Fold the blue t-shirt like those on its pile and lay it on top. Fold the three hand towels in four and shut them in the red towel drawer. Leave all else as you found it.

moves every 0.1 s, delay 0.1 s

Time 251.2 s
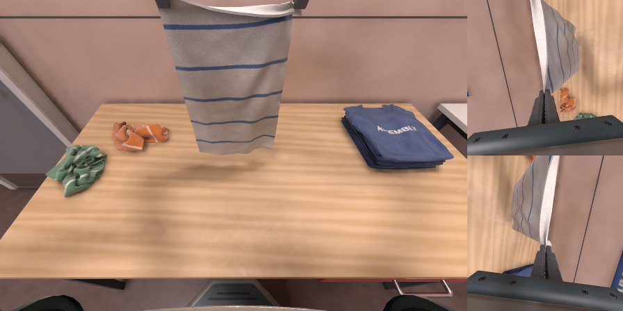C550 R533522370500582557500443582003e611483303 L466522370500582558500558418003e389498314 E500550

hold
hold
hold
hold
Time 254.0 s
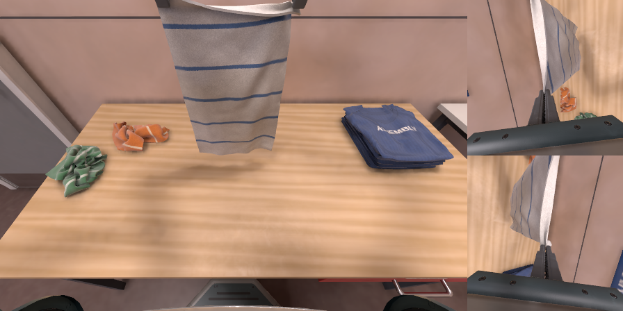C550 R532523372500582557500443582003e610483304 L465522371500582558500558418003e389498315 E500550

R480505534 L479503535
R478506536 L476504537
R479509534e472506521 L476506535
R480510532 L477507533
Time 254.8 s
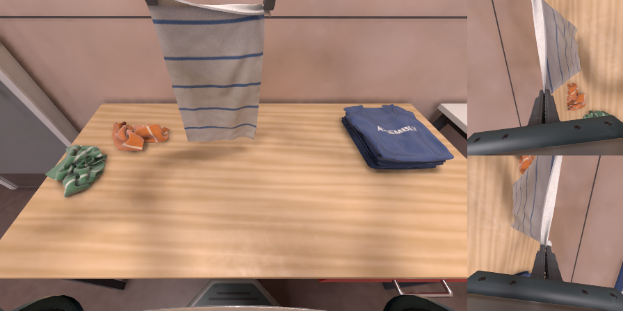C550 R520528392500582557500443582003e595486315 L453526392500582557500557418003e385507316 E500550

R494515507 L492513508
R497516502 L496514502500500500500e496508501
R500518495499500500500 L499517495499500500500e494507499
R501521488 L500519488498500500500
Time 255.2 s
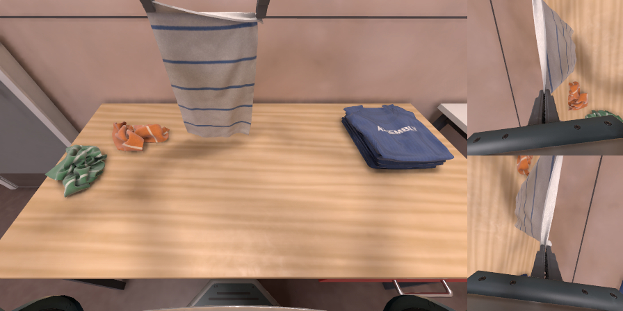C550 R517534396500582557500443582003e593489318 L450531396500582557500557418003e383510317 E500550

R502523481498500500500 L500522481
R502524476497500500500e507504500 L500524477497500500500
R502525474496500499500 L500525474496500500500
R501525472495500499500 L500525472494500500500
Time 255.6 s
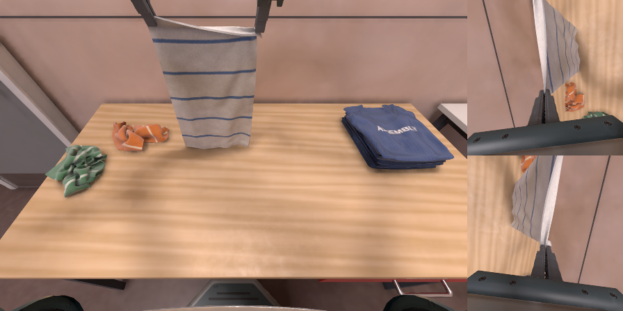C550 R517541391500583556500444583003e595491319 L449538392500583556500556417003e380512315 E500550

R501526469494501500500 L500526469493500501500
R501527467493501500500 L500526467493500501500
R501527465492500500500 L500527465493500501500
R501527463492500500500 L500526464493500500500
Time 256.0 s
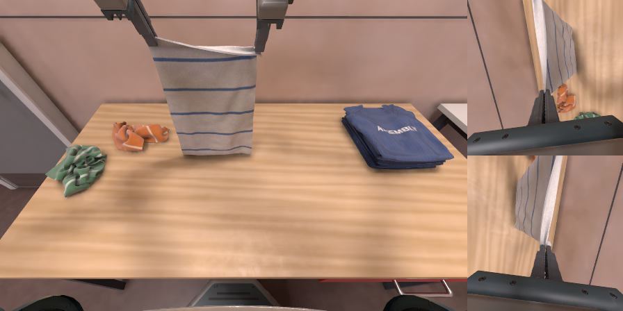C550 R517549382500586551501449586003e597492319 L449546383500586551499551414003e377515314 E500550

R501526463492500500500 L500526463492500500500
R501526463492500500500e504505502 L500526463492500500500
R501525464492500500500 L500525463492500500500
R501525464492500500500 L500525463492500500500
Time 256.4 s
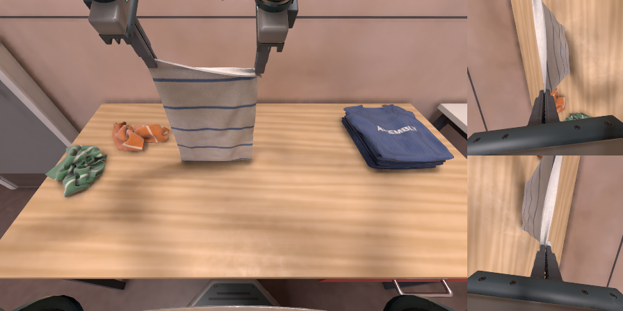C550 R517558371500590544500456590003e599494320 L449555372501590544499544410003e373519313 E500550

R501524463492500500500 L500524463491500501500e494506497
R501524463492500500500 L500524463491500501500
R501523463491500500500 L500523463491500501500
R501523463491500500500 L500523463491500500500
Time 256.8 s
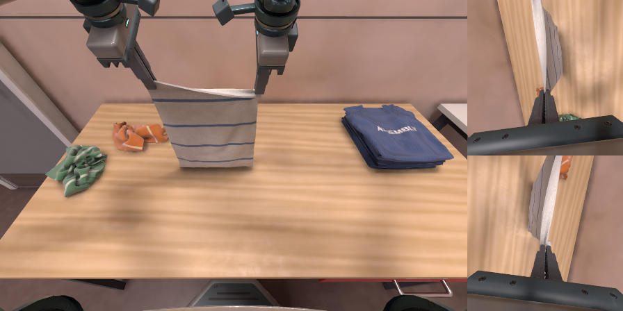C550 R517566360500593536500464593003e600496320 L449563361500593536499536407003e371521312 E500550

R501522463491500499500 L500523463491500500500
R501523463492500499500e499506504 L500522463491500500500
R501523463492500499500e499506504 L500522463491500501500
R501523463492500500500e499507504 L500522462491500501500
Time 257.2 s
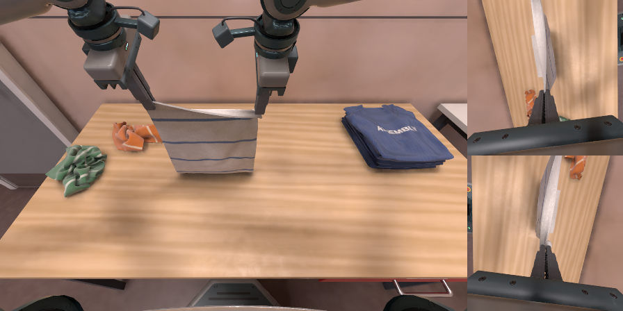C550 R517574349500596528500472596003e601498321 L449571349501596528499528404003e368524310 E500550

R501522462492500500500 L500523462491500501500
R501522462492500500500 L500523462492500500500
R501522462492500500500 L500523463492500500500
R501523463492501500500 L500522462492500500500
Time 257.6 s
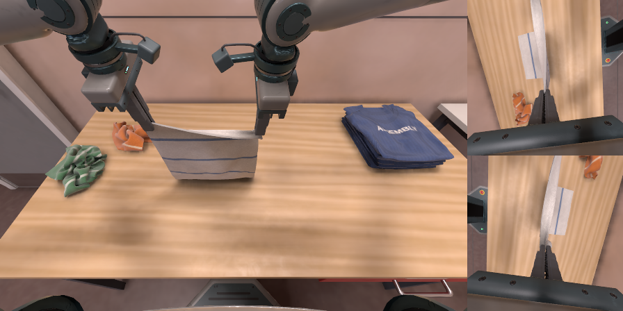C550 R517581338500598520500480598003e600500323 L449578338500598520499520402003e367526310 E500550

R501523463492501500500 L500522462492500500500e496507498
R501523463492500500500 L500522462492500501500
R501522463492500500500 L500522463492500501500
R501521464492500500500e494509507 L500521464492500501500
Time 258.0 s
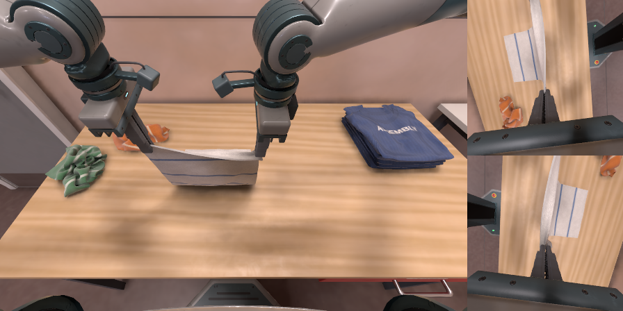C550 R517589326500599511501489599003e599503325 L449585327501599512499512401003e365529309 E500550

R501519467493500500500e494509507 L500519467492500500500
R501516471494500500500 L500517471493500500500
R501513476495500499500 L500513476495500500500
R501510481496500500500 L500510481496500501500
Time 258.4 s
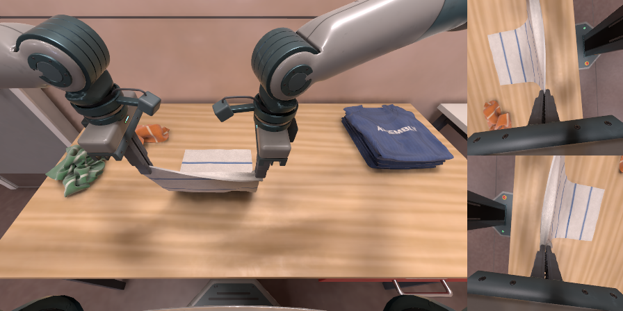C550 R517596316500600504501496600003e598506327 L449592316500600504499504400003e365532309 E500550

R502507487 L501506487
hold
L501500496499500500500
hold
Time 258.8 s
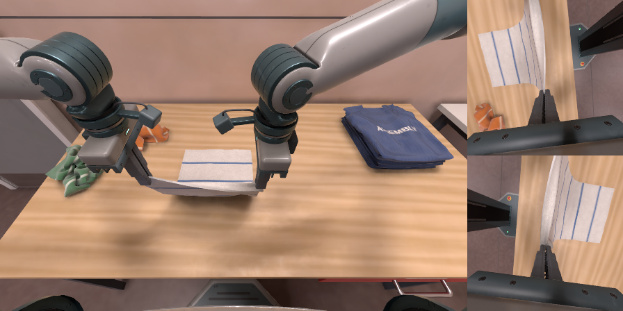C550 R517598311500600501501499600003e597508328 L449595312500600501499501400003e365533310 E500550

hold
hold
R501499499
R501499497499500499500 L500499497499500501500
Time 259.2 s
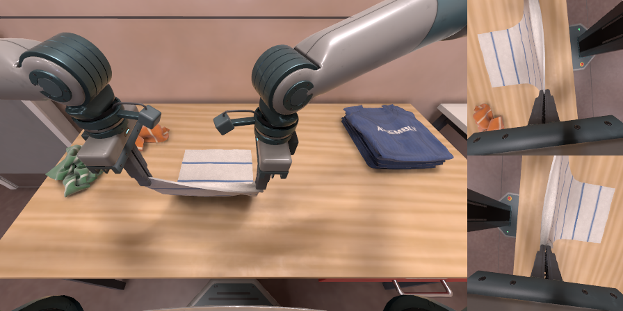C550 R517599311499600500501500600003e597508328 L449595312501600501499501400003e364533309 E500550

R501499493497500499500 L500499493497500501500
R501499488495500499500 L500499488494500501500
R501499483492500500500 L501498482492500500500
R501499478490500500500 L501498478490500500500
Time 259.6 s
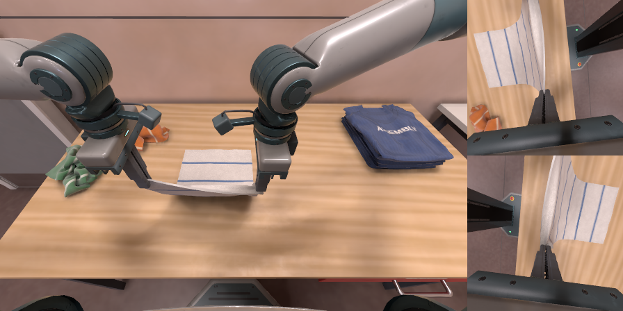C550 R517598309500600497501503600003e596508329 L449595309500600497499497400003e365533310 E500550

R501498475489499500500 L501498475489500500500
R501498474488499500500 L501498474488500501500
R501498474488500500500 L500498474487500501500
R501499474488500500500 L500498474487500501500
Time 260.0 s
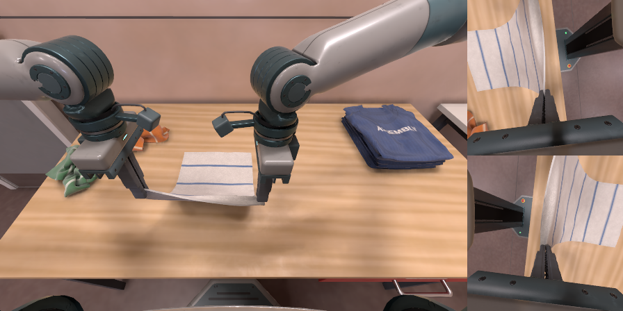C550 R517598302500599485500515599003e597511330 L449595302500599486499486401003e365534310 E500550

R502499473488500500500e501510503 L501498474487500501500
R502499473488500499500 L501498473487500500500
R502499474488500499500 L501498474488500500500
R501499477489500499500 L500498476489500500500
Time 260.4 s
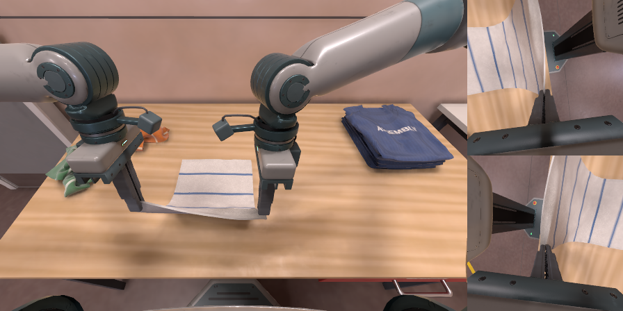C550 R517598294500596472501528596003e597514331 L449595294500596472499472404003e365535310 E500550

R501499481491500500500 L500499480491500501500
R501499486494500500500 L500499485493500501500
hold
R501499495
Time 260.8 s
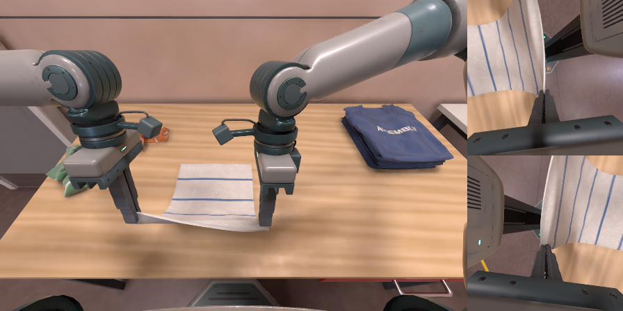C550 R517598288500593463501537593003e597517332 L449595288500593463500463407003e365537311 E500550

hold
hold
hold
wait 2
R501499504499500500500 L500499504
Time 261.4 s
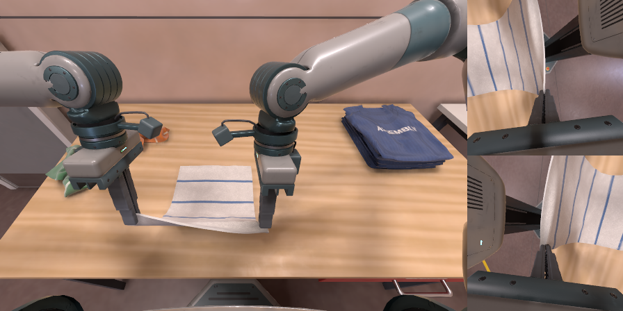C550 R517598287500593463501537593003e597518332 L449595288500593462500462407003e365537311 E500550

R501500509 L500499509499500500500
R501500516 L500500516e502502501
R501501520499500500500 L500500521498500500500e500503501
R501501525498500500500 L500501526e503503503
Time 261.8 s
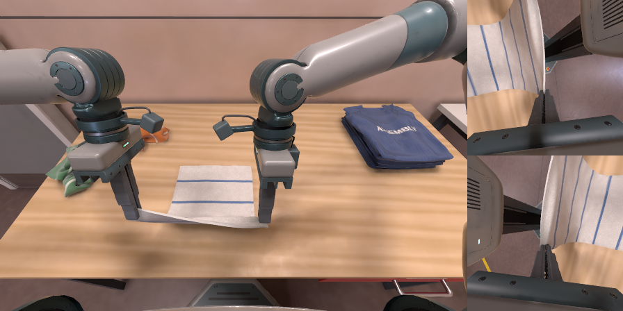C550 R517598291500592462501538592003e598519332 L449595291500592462500462408003e365538311 E500550

R500502528 L500501529
R500502530498500500500 L499502531499500501500
R500503530498499500500 L500503532498500501500
R501504530498500500500 L499503531
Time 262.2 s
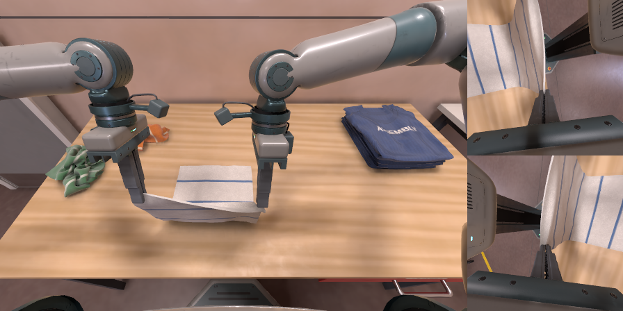C550 R517599300500591460501540591003e600522332 L449595301500592460500460408003e366539312 E500550

R501505529498500500500e500509502 L500504530498500500500
R501505528498500500500 L500504529498500500500
R501506526498500500500 L500506527497500500500
R501508525498500500500 L500509526
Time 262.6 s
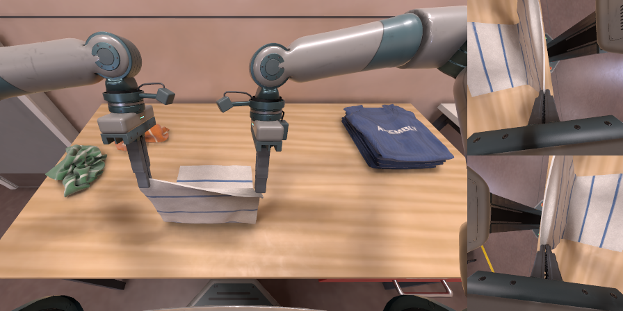C550 R516600310500590457500543590003e600525333 L448596311500590457500457410003e368541314 E500550

R501512524497500500500 L500512525497501501500
R501515524497500500500 L501515525497501501500e510509510
R501518523497500500500 L501518524497500500500e513509511
R501521522497500500500 L501521523497500500500
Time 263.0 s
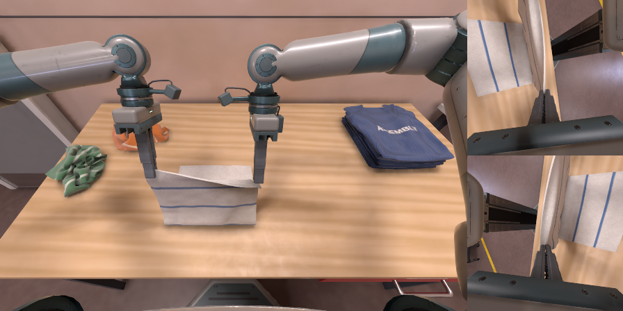C550 R516604318500589453500547589003e600530334 L448600319500589454499454411003e370544317 E500550

R501522522497500500500 L500523522497500500500
R501525521497500499500 L500525522497500500500
R501525521497500500500 L500526521496500501500
R501526521497500500500 L501527522497500501500
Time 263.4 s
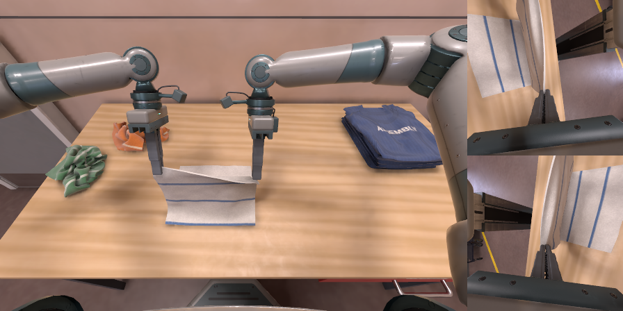C550 R516612325500587450500550587003e598536336 L449609327500587450499450413003e373548319 E500550

R501526521497500500500e488521506 L501527522497500501500
R501525521497500500500e486518506 L501526522497500500500
R501525521497499500500 L500526522497500500500
R501524522497500500500 L500525523497500500500
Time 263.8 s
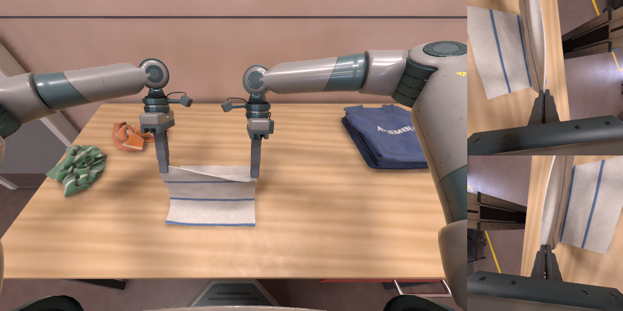C550 R516620332500584446500554584003e594543338 L449617334500585447500447415003e378554322 E500550

R501524522497500500500 L500525523497500500500
R501524523497500500500 L500525525497500500500
R501524523497500500500 L501526525497500501500
R501524523497500500500 L500526525497501501500
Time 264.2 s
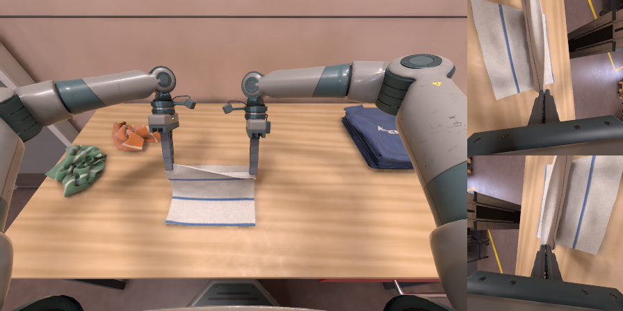C550 R516628340499582443500557582003e590549339 L449625342500582443500443418003e383559325 E500550

R501524523497500499500 L501526524497501501500e528514514
R501524522497500500500 L500526523497500500500e527513513
R501524520 L500525522497500500500
R501523518498500500500 L500525520
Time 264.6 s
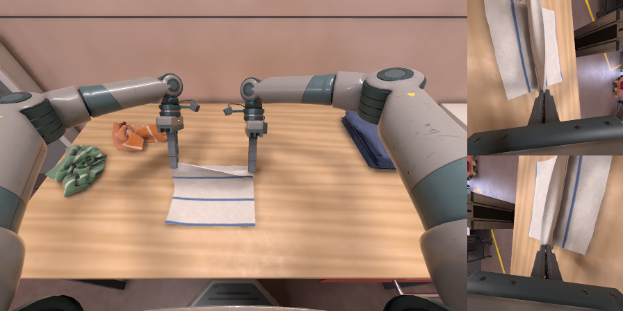C550 R516636347499579439500561579003e584556340 L449634350500580440500440420003e391564329 E500550

R501522516498499500500 L501523518498500500500
R501520514498499499500 L501522515498500501500
R501519512498500500500 L500521514498500501500
R501516510498500500500 L500520511
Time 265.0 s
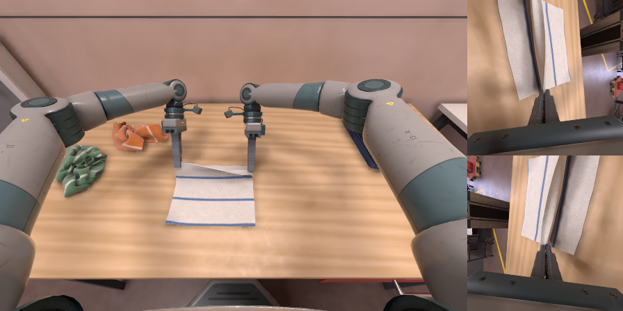C550 R517643353500578437500563578003e578563341 L449642357500578437500437422003e398568332 E500550

R501514509e481511501 L500517509499501500500
R501511506 L500513507499501500500
R501508504500500499500 L500510504
hold
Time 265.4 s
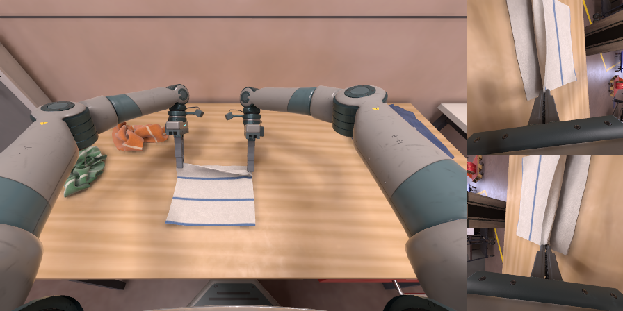C550 R517648356499577436500564577003e573567341 L449648360500577436499436423003e404572333 E500550

R500502500 L500502500
hold
hold
R501499499
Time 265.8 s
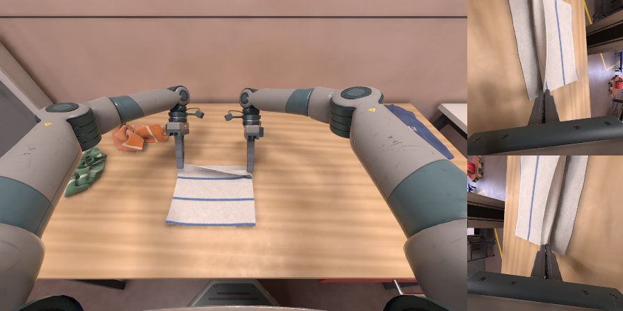C550 R517649356500577436500564577003e572567341 L449649360500577436499436423003e405573334 E500550

hold
hold
hold
R502498499 L501498500
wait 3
R501499499 L500499499
hold
hold
R501501500 L500501500
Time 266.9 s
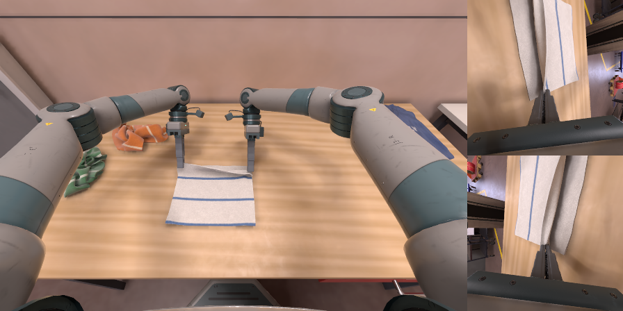C550 R517649357500577436501564577003e572567341 L449649361500577436499436423003e406573334 E500550

R501503501 L500503501
R501505502 L500505502
R501506502501500500500 L500505502
R501506502 L500505502501500501500
